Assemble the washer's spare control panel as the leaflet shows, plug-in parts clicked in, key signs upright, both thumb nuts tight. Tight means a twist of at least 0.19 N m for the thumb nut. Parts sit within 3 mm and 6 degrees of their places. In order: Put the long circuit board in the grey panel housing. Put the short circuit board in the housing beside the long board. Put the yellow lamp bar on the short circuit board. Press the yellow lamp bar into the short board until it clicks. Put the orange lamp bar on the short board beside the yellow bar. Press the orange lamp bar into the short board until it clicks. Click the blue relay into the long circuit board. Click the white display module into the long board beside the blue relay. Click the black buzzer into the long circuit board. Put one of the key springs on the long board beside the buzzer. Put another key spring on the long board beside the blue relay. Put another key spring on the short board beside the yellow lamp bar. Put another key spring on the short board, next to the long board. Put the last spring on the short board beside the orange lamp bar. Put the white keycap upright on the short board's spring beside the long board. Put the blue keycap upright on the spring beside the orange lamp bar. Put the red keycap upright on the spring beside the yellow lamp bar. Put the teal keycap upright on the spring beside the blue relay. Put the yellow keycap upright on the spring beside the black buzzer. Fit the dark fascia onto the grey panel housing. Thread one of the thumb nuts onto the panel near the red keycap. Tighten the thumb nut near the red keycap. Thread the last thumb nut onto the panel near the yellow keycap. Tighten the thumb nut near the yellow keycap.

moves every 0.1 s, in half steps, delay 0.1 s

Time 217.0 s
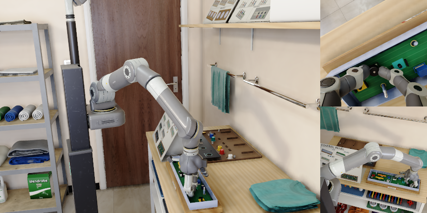C514 R528669546502600505537494593013t500482674i530626656m500518676r470625657e472549606

R499502502
R499500502
hold
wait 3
Rt500512495m500480492r500502498
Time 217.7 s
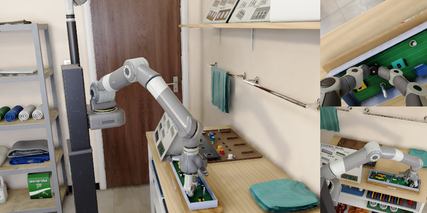C514 R528669546502600506537494593014t500481675i530626656m500518676r470625657e472549606

Rt500499500m500499500r500501500
Rt500498500m500501500
Rt500498500m500502500
Rr500498502
hold
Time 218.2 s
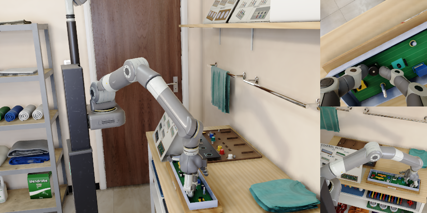C514 R528669546502600506537494593019t500478675i530626656m500520677r470625657e472549606

hold
Rr500500501
R500492500t500499500r500501499
R500476500r500502498
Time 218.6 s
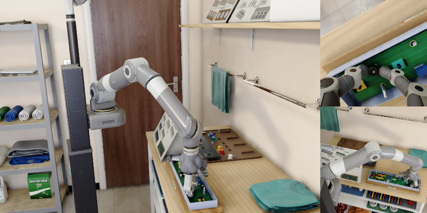C514 R528669546502600506537494593020t500478675i530626656m500521677r470624658e472549606

R507458510500498500500
R513444530501492498500t500499500m500501500
R528450559499484497500t500498501i500499501m500502501
R543474590498478499500
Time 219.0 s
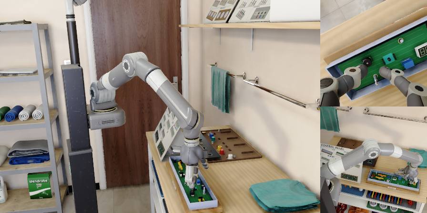C514 R530661549502600506535494594021t500477675i530626656m500521677r470622660e471542609

R552496612498474499500t500498501m500502501
R555502615499472497500
R553500614500470496500t500499500
R552498614499470497500
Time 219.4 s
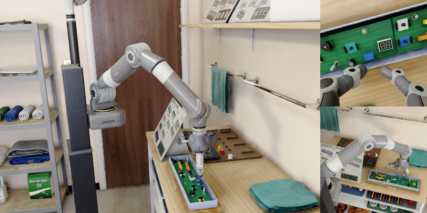C514 R542658575504600505513495599024t500475676i530625656m500523678r470622660e474533619

R553500614501472498500r500504496
R553500614502472496500
R553500614502470496500
R552500614500472496500
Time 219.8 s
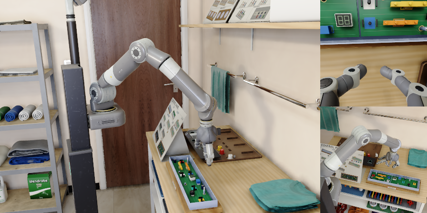C514 R554658600505600505490495599025t500475676i530625656m500523678r470622659e479529629

R553500614500472496500
R552498614501472498500
R548500616502470496500
R545502617502470496500
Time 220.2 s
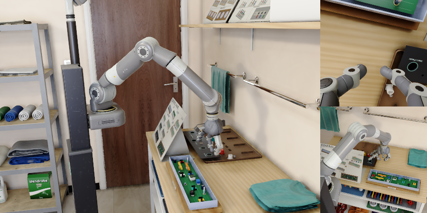C514 R565658626506600507468496595025t500475676i530625656m500523678r470622659e484528638

R541504618502472496500
R538504619502472496500
R535504621502470496500
R530506623502470496500
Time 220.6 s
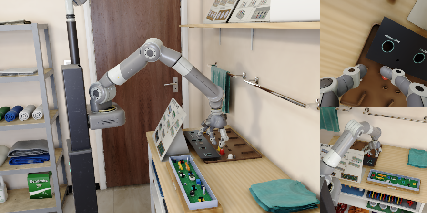C514 R575658653507599509447496585025t500475676i530625656m500523678r470622659e490530647

R525506623502472495500
R523508623502472495500
R521506622502472496500e524516553
R521508622502472496500e525520555
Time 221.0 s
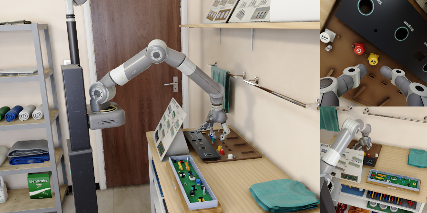C514 R580660680507599512429497571025t500475676i530625656m500523678r470622659e496533656

R522508624503472497500
R521508622503472497500
R521508622503470497500
R522508624503470497500
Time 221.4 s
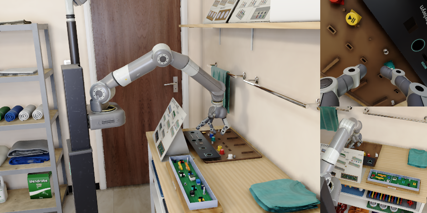C514 R585662708506599515415497553025t500475676i530625656m500523678r470622659e502539669

R522506624504472495500
R521506622504472495500
R521508617503474497500
R521510613503474497500
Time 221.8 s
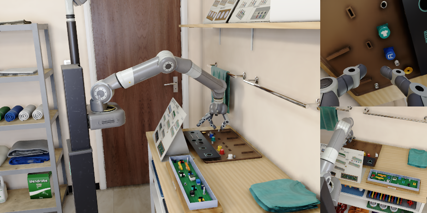C514 R590663736504598519405497533025t500475676i530625656m500523678r470622659e507550682

R520512601503478497500
R517514583502486496500
R514516561501492498500
R512516541
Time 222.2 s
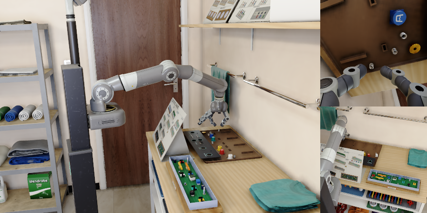C514 R594666757502598520402498519025t500475676i530625656m500523678r470622659e510564697

R509514524
R505508513
R503504508501500498500
hold
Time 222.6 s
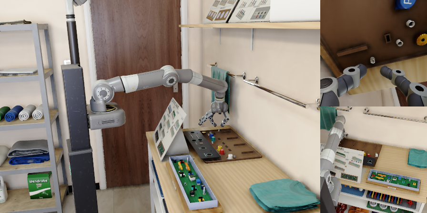C514 R595669762502598520402498518025t500475676i530625656m500523678r470622659e510573703

R502502501
hold
hold
hold
R500512500t500501500m500499500r500503498
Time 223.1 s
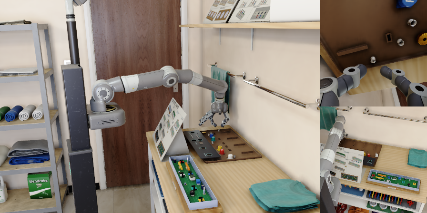C514 R596669762502598521402498518025t500475676i530625656m500523678r470622659e510574703

R500526500t500507498i500497503m500489497r500501499
R500534500t500503500i500500501m500497500r500502498
R502530501t500506498i500498501m500491497r500499500
R500520500t500515495i500495504m500480492r500495504
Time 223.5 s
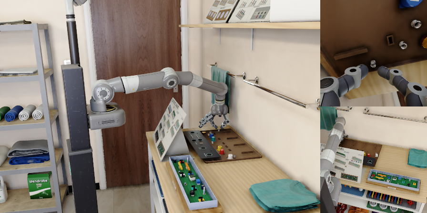C514 R596674762502598521402498518015t500478675i530624658m500517677r470623658e511577704

R500510500t500501500i500501499m500498500r500501499
R498506499t500503500i500502498m500498500r500498502
Rt500495502i500509492m500511504r500504497
Rt500496502i500505496m500511504
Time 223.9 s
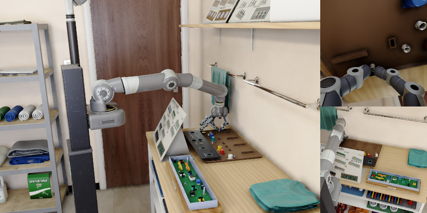C514 R596676762502598521402498518006t500482674i530619662m500511675r470622659e511579704

Rt500495502m500511504
Ri500502498m500503501
Rt500503501m500494500
Ri500501499m500493499
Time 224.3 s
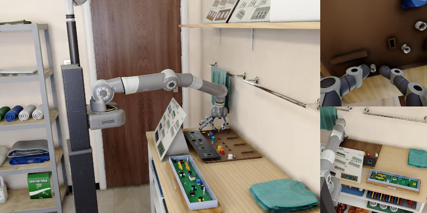C514 R596677762502598521402498518018t500480675i530624658m500521679r470625657e511579704

Rt500504500m500493499
Rt500505500m500494500
Rt500501500m500499500
Rt500503498i500498502m500495497r500498502
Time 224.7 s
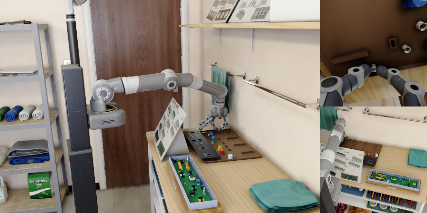C514 R596676762503598521402499518009t500483676i530624657m500515679r470625657e511579704

Rt500504498i500493506m500493496r500494505
Rt500505498m500492497r500492507
Ri500493506m500493498r500492506
Ri500493505m500494498r500493506
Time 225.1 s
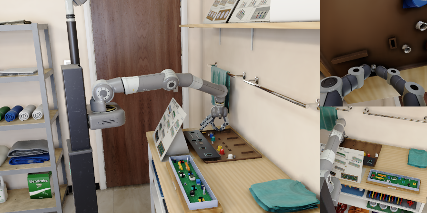C514 R596677762503598521402499518007t500483676i530619662m500514677r470620661e511579704

Rr500494504
Ri500496503r500494504
Ri500495503
R497496501r500495503
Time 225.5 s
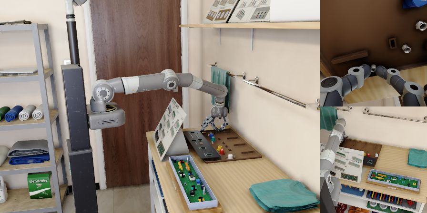C514 R596677762503598521402499518007t500483676i530612667m500513678r470611668e511579704

R497482501
R494462493500502500500i500496502r500496502
R481440478500506500500t500504499m500496499
R471442452500514500500i500500499r500501500
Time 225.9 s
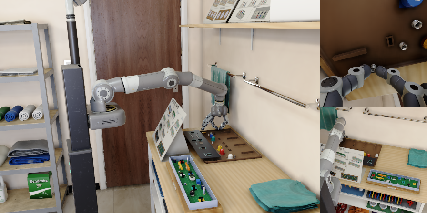C514 R595673762502598520402499518007t500483676i530607670m500514678r470606671e511574703

R470464421500524500500i500503498r500503498
R471486399501532503500i500504498r500503498
R472492388501536503500
R472492382499536502500
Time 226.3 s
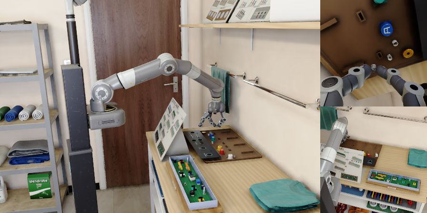C514 R589664746506598520407499536008t500483676i530608669m500514678r470608670e508552689

R471492381500538500500m500494498
R471494381500538500500i500498501m500493497r500499501
R471494381499538502500t500505498i500497502r500497502
R471492381499538502500i500496502m500493497r500496502
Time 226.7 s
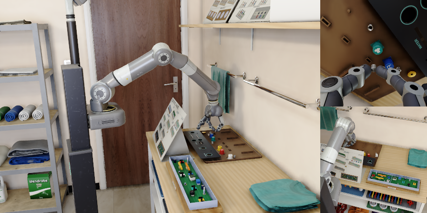C514 R583663719513598518421499561007t500483676i530609669m500514678r470609669e501537674

R471492381499538502500i500496502
R471494381499538502500r500497501
R472494382499538502500
R472494382499538502500
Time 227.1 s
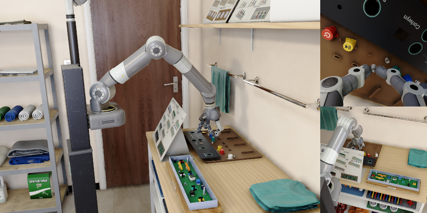C514 R576661692517598513443499582007t500484676i530604672m500514678r470604671e494527664

R471492381500538500500
R471492381500538500500
R471494381499538502500
R472496384499538502500
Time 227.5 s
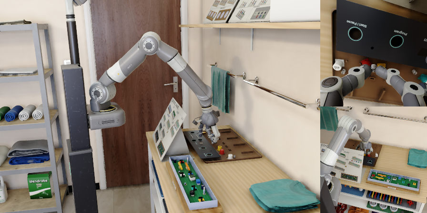C514 R570659665520598508470499595007t500484676i530604672m500514678r470603672e487522656

R470496383499538502500e479488477
R471496381498538499500
R470498383498538499500
R468500382499538502500
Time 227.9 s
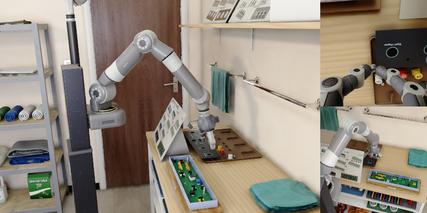C514 R564658639521598501499499600007t500484676i530604672m500514678r470603672e482519649

R470500383499538502500
R468502382498538499500
R470500383498538499500
R468500382500538500500
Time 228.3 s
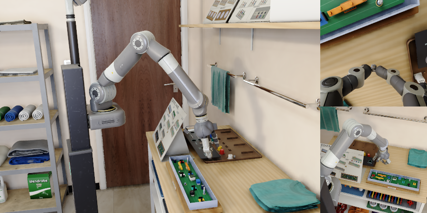C514 R556659612520598495529499596007t500484676i530604672m500514678r470603672e479520642

R470500383500538500500
R470500383500538500500
R470500383500538500500
R468498382497538501500
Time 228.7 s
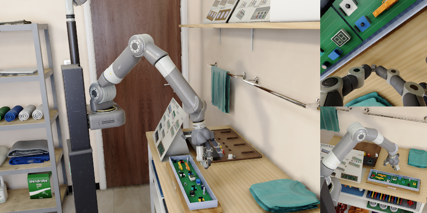C514 R550659589518598490553498585007t500484676i530604672m500514678r470603672e478524634

R470500383497538501500
R472500384498538499500
R473502391500534500500
R473504400500530500500
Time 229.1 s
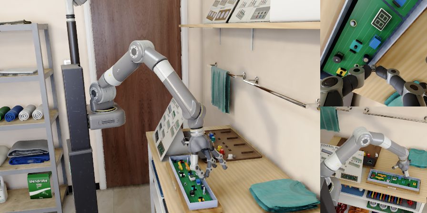C514 R543659559514598485578499563007t500484676i530604672m500514678r470603672e478531626

R479510420498522499500
R484514438498512499500
R489516457498506499500
R491516472t500503499i500501500m500495499r500502499
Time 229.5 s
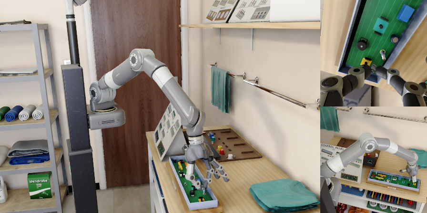C514 R538661540511598483588499548007t500484676i530604672m500514678r470603672e478540618

R496510485i500503498m500496499r500504498
R499506493i500504498r500505498
R499502497i500504497m500495498r500505498
R499500497
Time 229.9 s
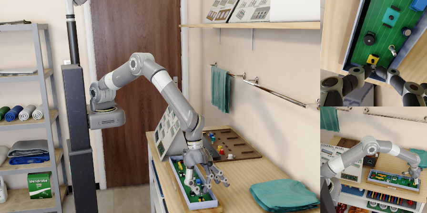C514 R537663536511598482588499547008t500483676i530606670m500514678r470607670e478543615

hold
Ri500502499r500501499
hold
hold
R500508500
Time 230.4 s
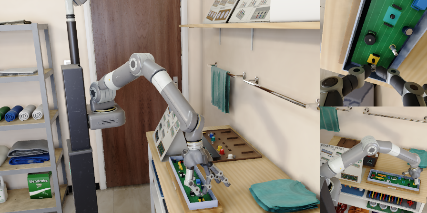C514 R537663536511598482588499547007t500483676i530610668m500514678r470610668e478543615

R500518500e510512502
R500520500e510512502
R500516500e505510498
R500512500e501506498
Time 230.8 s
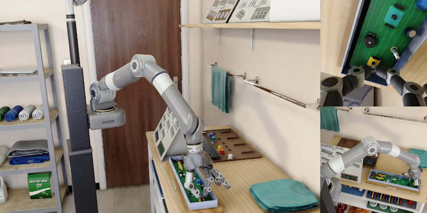C514 R537667536511598482588499548007t500483676i530610668m500514678r470611668e480545615

R500506500
R500502500
hold
hold
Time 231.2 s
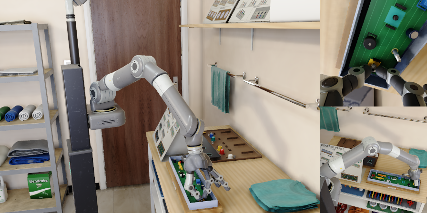C514 R537668536511598482588499548007t500483676i530610668m500514678r470611668e480546614

Rt500502499m500497499
Rt500499500m500499500
Rt500498500m500502500
Rt500497500m500503500
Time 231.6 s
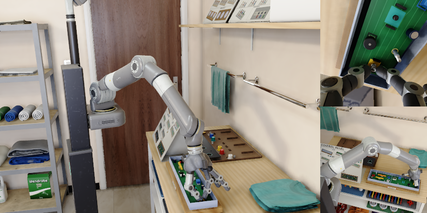C514 R537668536511598482588499548009t500482676i530610668m500515679r470611668e480546614

Rt500497500m500504500
Rt500498500i500503498r500503498
Ri500509494r500508494
Ri500511492r500511492
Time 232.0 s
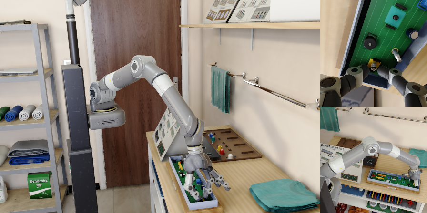C514 R537668535511598482588499548015t500480676i530611668m500518679r470611668e480546614

R499492502i500509493r500510492
R499478502i500506495r500506495
R505460509500502500500r500502498
R513446524502504501500i500502498r500504496
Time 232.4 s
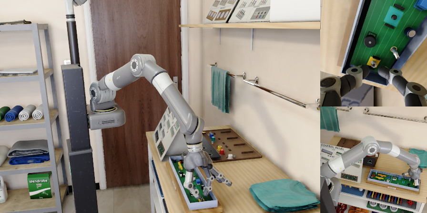C514 R537665536511598482588499547016t500480676i530623659m500519679r470621660e479545615

R527454552503510503500i500501499
R543478583503518503500i500501499
R554498604505524502500r500505496
R557504607505526502500
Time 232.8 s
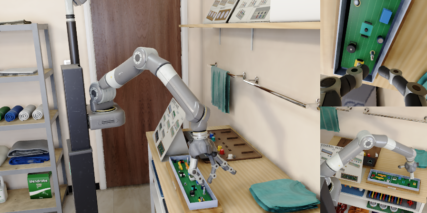C514 R542657547509598483592499540016t500480676i530624658m500519679r470621660e483538624

R558502605505524502500r500503497
R555502606507524503500
R557502607508524501500r500499500
R555504606506522501500
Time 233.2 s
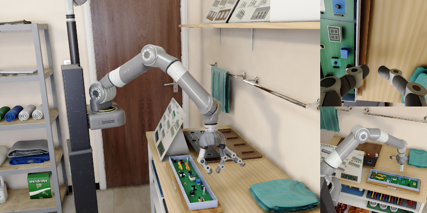C514 R556658574504599487598499519016t500480676i530624657m500519679r470625656e491537638

R555504606506522501500
R555506606506524501500r500501500
R556508604506524501500r500500501
R557510607506524501500r500500501
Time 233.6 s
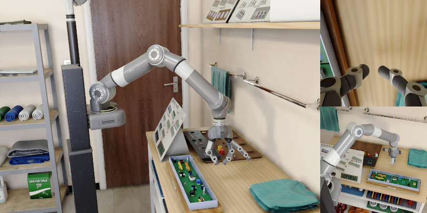C514 R569659598502600491600498500016t500480676i530624657m500519679r470626656e498538651

R555510606507524499500
R556510604505522498500
R554512604505522498500r500501499
R555512606505524498500
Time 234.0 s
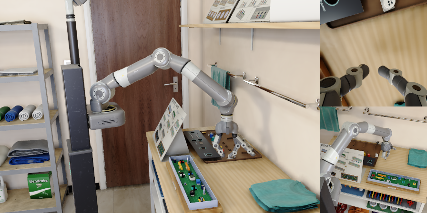C514 R581662621501600495598498482016t500480676i530624657m500519679r470623658e503543662

R553512601505522498500
R548512592505518498500
R540516577505514498500
R532518561503510497500
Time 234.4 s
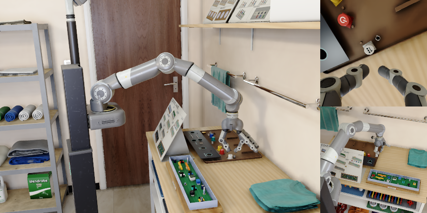C514 R592664643501600498594499466016t500480676i530624657m500519679r470623658e508550673

R524518544
R515514531
R509510519
R507508510
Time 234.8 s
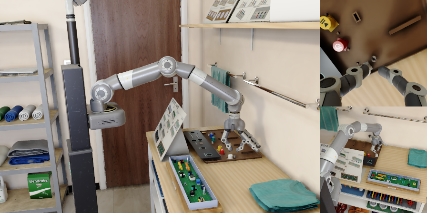C514 R597668652501600499593498463016t500480676i530624657m500519679r470623658e510556677

R505504504
hold
R499500502
hold
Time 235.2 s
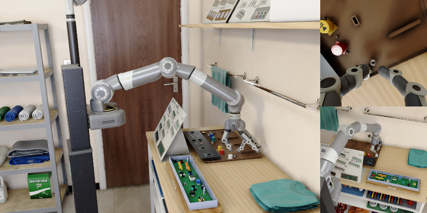C514 R598669653502600499593498463016t500480676i530624657m500519679r470623658e510558677

hold
hold
R500514500t500498500m500502500
R500528500
R500532500
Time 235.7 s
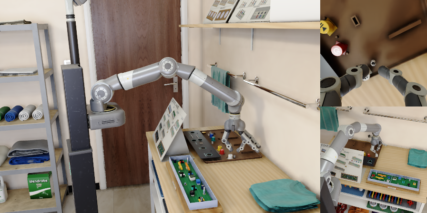C514 R598669654502600499593498463016t500479676i530624657m500519679r470623658e511558677

R501528498
R500520500
R500514500
hold
